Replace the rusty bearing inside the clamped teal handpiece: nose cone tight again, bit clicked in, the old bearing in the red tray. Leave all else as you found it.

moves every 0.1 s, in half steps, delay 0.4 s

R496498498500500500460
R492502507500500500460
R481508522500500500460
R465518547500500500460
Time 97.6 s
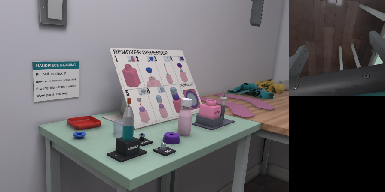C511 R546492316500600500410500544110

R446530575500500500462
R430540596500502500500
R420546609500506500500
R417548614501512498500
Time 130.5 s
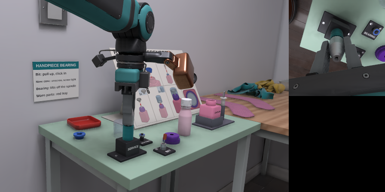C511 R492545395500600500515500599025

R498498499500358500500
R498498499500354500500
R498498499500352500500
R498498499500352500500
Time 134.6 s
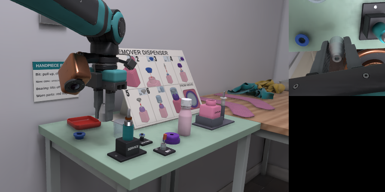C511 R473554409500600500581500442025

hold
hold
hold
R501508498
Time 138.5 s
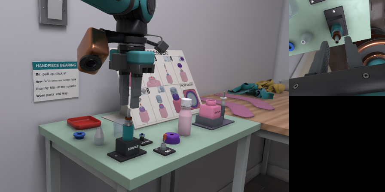C511 R492537395500600500569500427028

hold
R498506499
hold
R499500497500500500472
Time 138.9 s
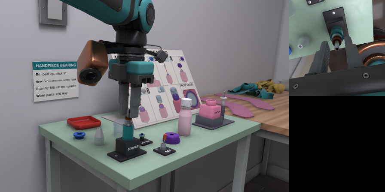C511 R492542395500600500569500427028

hold
hold
hold
hold
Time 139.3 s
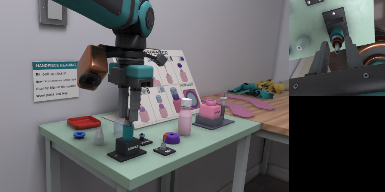C511 R492543395500600500569500427016

hold
R500486500
R500472500
R498452499
R497434501
R489432512
R475446530
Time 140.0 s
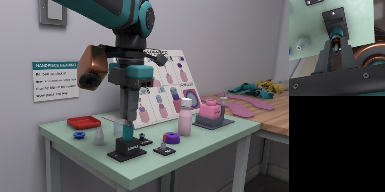C511 R492543395500600500569500427015

R453474557
R435500581500502500500
R422520597500508500500
R417532603500514500500
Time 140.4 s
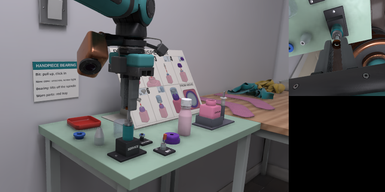C511 R491533396500600500569500427015

R417540603502522501500
R417546603502528501500
R420550602502532501500
R420554600502530501500
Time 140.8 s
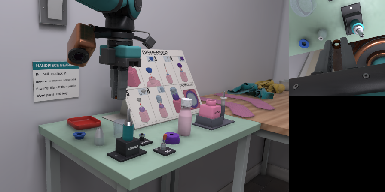C511 R482534408500600499567499426015

R422556597502522501500
R424556593502514501500
R433554582
R444548570
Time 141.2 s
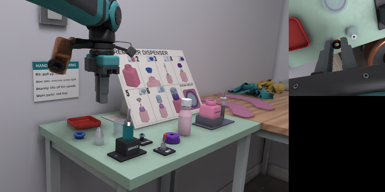C511 R467543427500600499553499415015

R460538549
R477526531
R488516514
hold
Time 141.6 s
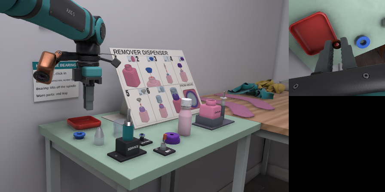C511 R455552442500600499548499412015

hold
hold
hold
hold
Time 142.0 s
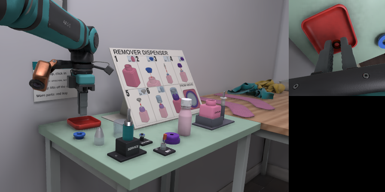C511 R452556446500600500548500412015

hold
R502496496
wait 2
R502508496
R502520496
R502532496
R501538498
R501534498
